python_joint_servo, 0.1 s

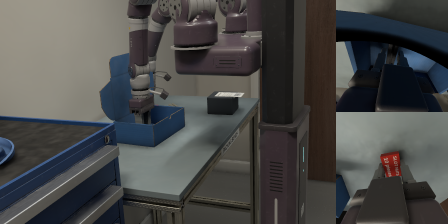R joints 16 73 20 57 0 30 -40, 519 -324 806, 1 0 -100, 40 -92 0, 45. L joints -31 48 48 76 -1 8 32, 357 10 813, 0 0 -100, 1 -100 0, 35. Torso joints 821. Base. Camera -408 1245 1266, 46 -85 -26, -89 -46 -6
right.servo_j([0.286, 1.270, 0.356, 0.990, 0.005, 0.516, -0.703])
right.gripper.move(0.045)
left.servo_j([-0.543, 0.831, 0.841, 1.329, -0.010, 0.138, 0.561])
left.gripper.move(0.035)
torso.move(0.821)
base.move(0.000, 0.000, 0.000)

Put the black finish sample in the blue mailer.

right.servo_j([0.286, 1.128, 0.379, 1.091, 0.005, 0.534, -0.702])
right.gripper.move(0.043)
left.servo_j([-0.539, 0.674, 0.842, 1.445, -0.008, 0.180, 0.547])
